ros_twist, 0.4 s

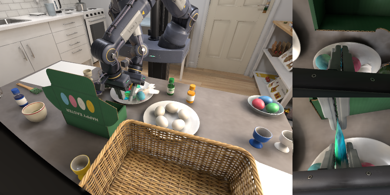R 497 56 38, 57 -5 -82, -8 -100 0, 21. L 539 52 75, -26 2 -97, -7 -100 0, 2. Base. Camera 988 353 454, -75 -31 -59, -38 93 -1

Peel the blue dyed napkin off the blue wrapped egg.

right_twist: {linear: {x: -0.001, y: 0.000, z: -0.001}, angular: {x: 0.00, y: 0.00, z: 0.00}}
right_gripper: {position: 0.021}
left_twist: {linear: {x: 0.076, y: 0.007, z: 0.078}, angular: {x: -0.05, y: -0.59, z: 0.02}}
left_gripper: {position: 0.003}
cmd_vel: {linear: {x: 0.000, y: 0.000}, angular: {z: 0.000}}
